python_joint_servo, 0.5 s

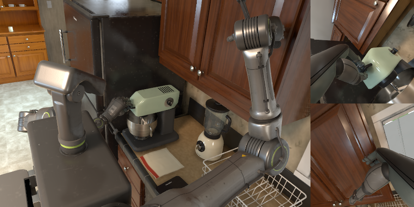R joints 94 14 100 30 -105 84, 656 35 1780, 36 82 -44, 93 -28 24, 114, tips 18 -13 147, 25 124 148, 5 125 149, -15 125 145, -33 123 122. L joints -25 61 116 -68 -46 109, 507 663 1199, 81 47 -36, -41 0 -91, 4, tips 18 -43 148, 25 -63 150, 5 -67 150, -15 -66 145, -33 -66 130. Torso joints 928. Camera -24 -520 1965, 45 74 -50, 87 -49 6
right.servo_j([1.647, 0.246, 1.740, 0.518, -1.833, 1.473])
right.gripper.move(0.114)
right.move_thumb(0.018, -0.013, 0.147)
right.move_index(0.025, 0.124, 0.148)
right.move_middle(0.005, 0.125, 0.149)
right.move_ring(-0.015, 0.125, 0.145)
right.move_little(-0.033, 0.123, 0.122)
left.servo_j([-0.431, 1.056, 2.027, -1.184, -0.798, 1.909])
left.gripper.move(0.004)
left.move_thumb(0.018, -0.043, 0.148)
left.move_index(0.025, -0.063, 0.150)
left.move_middle(0.005, -0.067, 0.150)
left.move_ring(-0.015, -0.066, 0.145)
left.move_little(-0.033, -0.066, 0.130)
torso.move(0.928)

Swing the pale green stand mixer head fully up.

right.servo_j([1.648, 0.248, 1.744, 0.520, -1.836, 1.476])
left.servo_j([-0.436, 1.098, 2.052, -1.139, -0.828, 1.894])
left.gripper.move(0.000)
left.move_thumb(0.021, -0.076, 0.134)
left.move_index(0.024, -0.048, 0.142)
left.move_middle(0.006, -0.057, 0.145)
left.move_ring(-0.014, -0.056, 0.142)
left.move_little(-0.033, -0.063, 0.130)
